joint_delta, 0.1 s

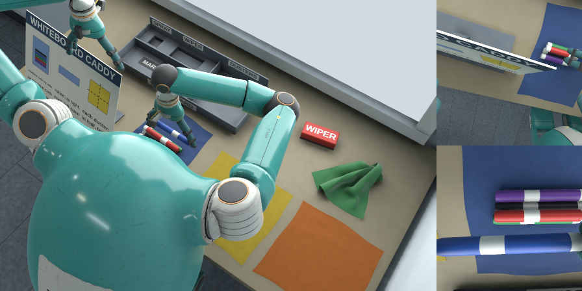R joints 101 23 -69 111 81 -98 28, 336 67 103, 0 -1 -100, 17 98 -1, 126, tips 0 -77 144, 12 73 146, -12 72 146. L joints 150 101 -98 129 -58 97 -31, 339 283 310, -1 0 -100, 2 -100 0, 126, tips 0 75 146, 12 -74 147, -12 -74 147. Torso joints 410. Base. Camera -318 -353 1264, 49 20 -85, 42 -91 3

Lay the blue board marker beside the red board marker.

R506443483455479516522491t500503501i500499500m500496501 L501500501500501500500500i500500500m500501500 B500500500
